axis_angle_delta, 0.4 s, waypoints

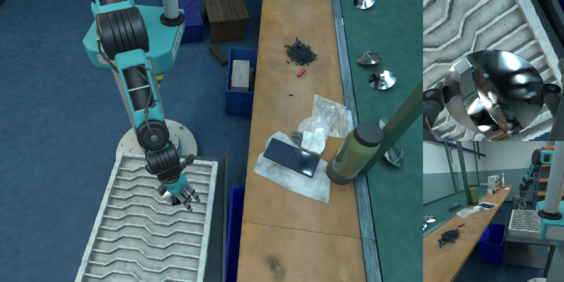R 516 293 694, -4 7 -100, 48 87 5, 74, tips 0 -49 121, 19 66 122, 0 40 123, -19 66 122. Camera 893 453 1585, -55 -8 -83, -14 99 0

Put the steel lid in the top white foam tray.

position: 2.8 -2.5 -9.9; rotation: -0.05 0.24 -0.97 5.7; gripper: 5.9; thumb: 0.0 0.9 0.1; index: 0.0 0.0 0.0; middle: 0.0 -1.2 0.0; ring: 0.0 0.0 0.0
